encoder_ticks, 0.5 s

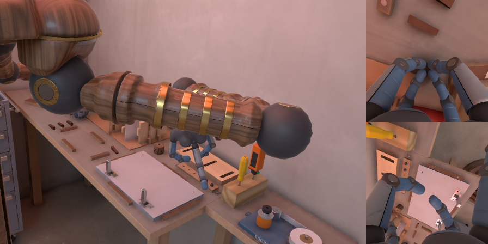R joints 55 88 -104 135 61 -77 -68, 565 -176 217, 31 4 -95, -85 47 -25, 19, tips 0 -20 163, 144 0 160, 0 19 163, -143 0 160. L joints 78 59 -80 67 55 -86 -32, 593 747 19, -1 4 -100, -94 33 3, 12, tips 0 16 179, 16 0 179, -1 -16 179, -16 0 179. Torso joints 453. Base. Camera -194 -890 822, 63 66 -41, 75 -66 10
2678,3045,869,3582,2740,1173,1269,19,0,-20,163,144,0,160,0,19,163,-143,0,160,2937,2715,1137,2814,2672,1067,1689,12,0,16,179,16,0,179,-1,-16,179,-16,0,179,453,0,0,2048

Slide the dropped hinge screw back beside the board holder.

2678,3045,868,3582,2740,1173,1269,19,0,-20,163,147,0,157,0,19,163,-147,0,157,2961,2715,1111,2854,2707,1071,1499,12,0,16,179,16,0,179,0,-16,179,-16,0,179,453,0,0,2048
